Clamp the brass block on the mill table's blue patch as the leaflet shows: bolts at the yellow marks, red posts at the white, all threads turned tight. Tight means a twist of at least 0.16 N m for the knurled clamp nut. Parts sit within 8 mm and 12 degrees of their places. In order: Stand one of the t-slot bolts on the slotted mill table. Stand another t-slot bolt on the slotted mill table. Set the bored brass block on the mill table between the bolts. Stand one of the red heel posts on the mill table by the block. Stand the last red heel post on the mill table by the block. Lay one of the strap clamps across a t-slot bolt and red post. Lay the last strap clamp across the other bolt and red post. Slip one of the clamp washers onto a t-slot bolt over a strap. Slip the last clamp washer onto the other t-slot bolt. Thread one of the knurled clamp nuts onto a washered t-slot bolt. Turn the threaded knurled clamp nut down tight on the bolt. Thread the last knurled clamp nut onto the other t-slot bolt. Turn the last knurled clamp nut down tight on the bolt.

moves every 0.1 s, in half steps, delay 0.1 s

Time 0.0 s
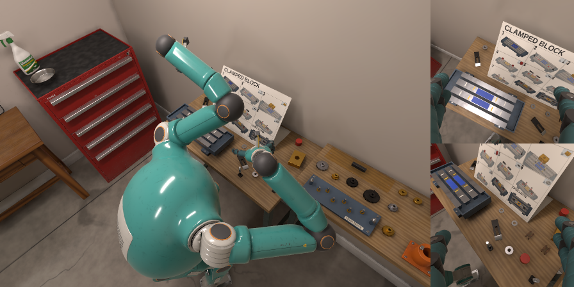C551 R515698401492565576599500510126t500425646i512574647m488574647e560712320 L462659479527581553593493463126t500575645i512426647m488426647e496644403

hold
R500494500e501488494 L499494498e504500509
R499480498e500466483 L496480498e510494525
R497462500500500497500e497444475 L494464499500500497500e510482532
R497448500e493430473 L494450499e505470531
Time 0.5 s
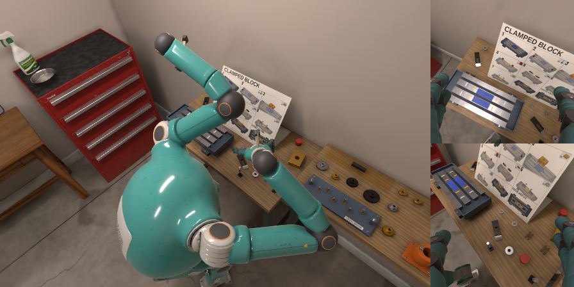C551 R515694400493565576599499510126t500425646i512574647m488574647e560705318 L461654479528580553593492463126t500575645i512426647m488426647e497642407

R497442500502500499500e491428472 L496444498e500466524
R499450498502500499500e487440475 L499452498502500499500e498468514
R499456498e484446474 L497456500e494468509
R499458498e482448474 L499458498e493470507
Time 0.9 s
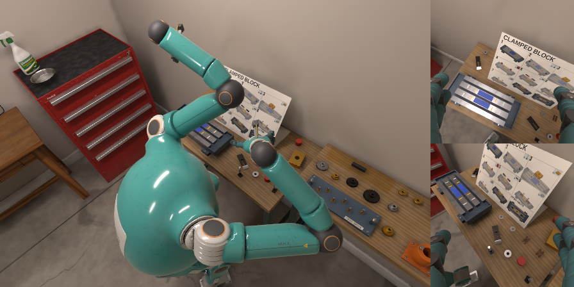C551 R514682400494564577599498510126t500425646i512574647m488574647e557690312 L460643479529579554593492463126t500575645i512426647m488426647e496635410

R500460500e479450473 L499460498e491472504
R500464500e475454471 L501464502e491478501
R503470500e472456466 L504470502498500501500e490484502
R504484502500500503500e468466464 L510482503e491498501
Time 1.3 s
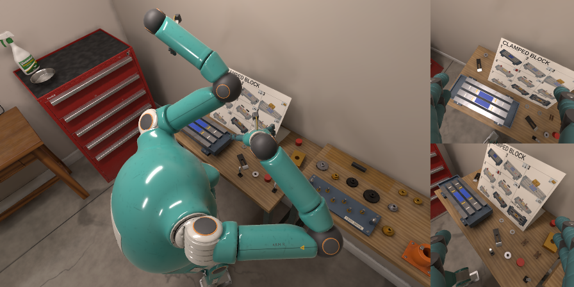C551 R514674400494564577599497510126t500425646i512574647m488574647e552680306 L460635479528580554593492463126t500575645i512426647m488426647e494629411

R507502503498500504500e478488476 L513500505498500504500e500514507
R507508503 L511506505e503514508
hold
hold
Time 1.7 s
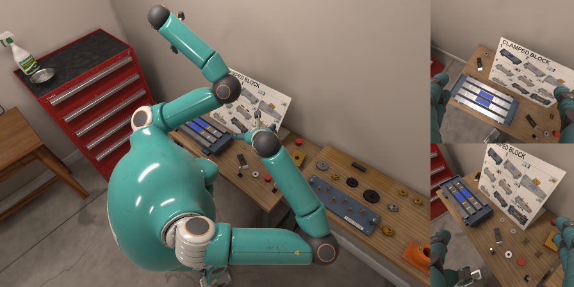C551 R515675401492565576599500510126t500425646i512574647m488574647e549679303 L462635480526581553593493464126t500575645i512426647m488426647e495632412

R496494498500500500500
E501501
E510511
E523525
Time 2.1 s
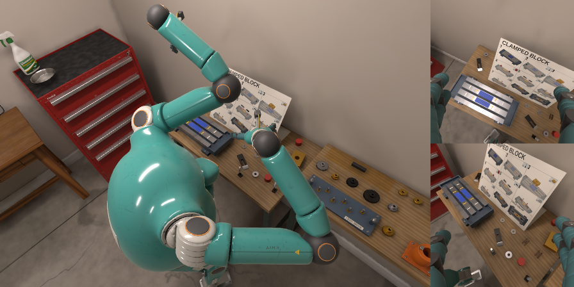C551 R515674401492565576599500510126t500425646i512574647m488574647e549678303 L462635480527581553593493464126t500575645i512426647m488426647e494632412

E530533
E525526
hold
hold
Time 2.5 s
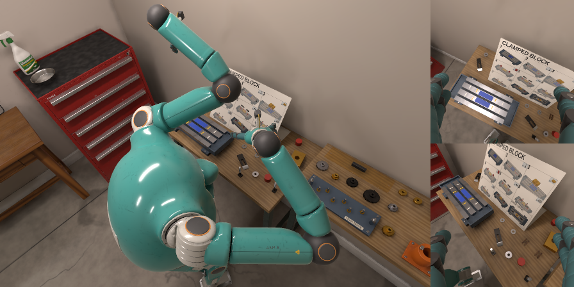C551 R515674401492565576599500510126t500425646i512574647m488574647e549678303 L462635480527581553593493464126t500575645i512426647m488426647e494632412

hold
hold
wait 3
B499503501
B498508504
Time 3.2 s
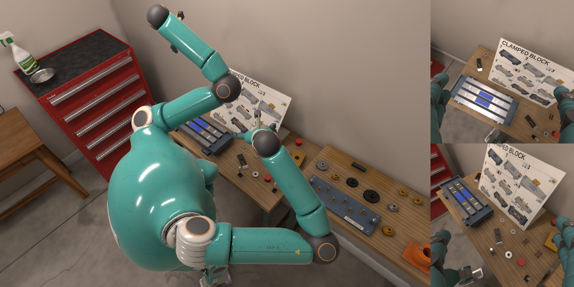C551 R515674401492565576599500511126t500425646i512574647m488574647e549678303 L461635480527581553593493464126t500575645i512426647m488426647e494632412

B496513507
B494518510
B493523512
B492528514
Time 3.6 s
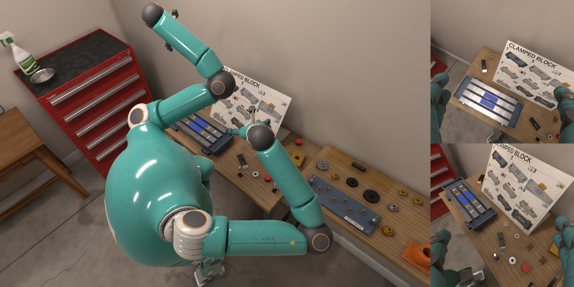C551 R508674409490565576599500513126t500425646i512574647m488574647e546678312 L453635486525580554594493466126t500575645i512426647m488426647e487632420

B491531516
B490533517
B490535518
B489536519
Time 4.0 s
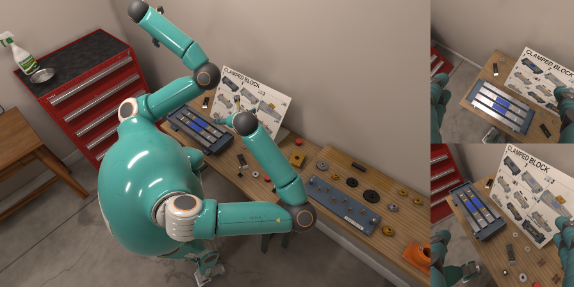C551 R496674423486565575598500518126t500425646i512574647m488574647e538678329 L437635498523581555595493471126t500575645i512426647m488426647e475632433

B489537519
B489536518
B490534518
B490532517
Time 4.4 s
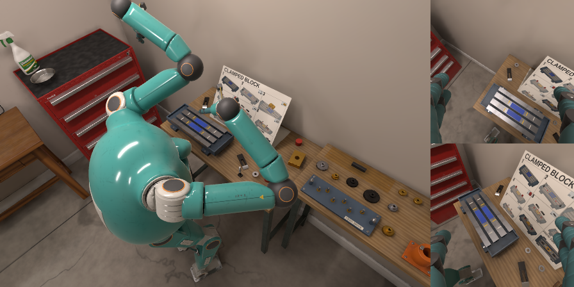C551 R481674439482565574597500524126t500425646i512574647m488574647e529678346 L418635510520581556597493476126t500575645i512426647m488426647e459632447

B491529515
B492525513
B494521511
B496516508
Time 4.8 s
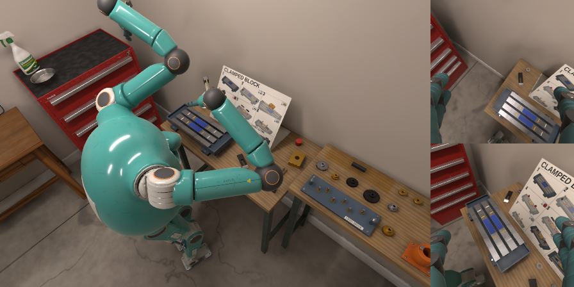C551 R470674450479565573596500528126t500425646i512574647m488574647e521678359 L403635518517581557598493480126t500575645i512426647m488426647e448632457

B497510505
B498505503
hold
hold
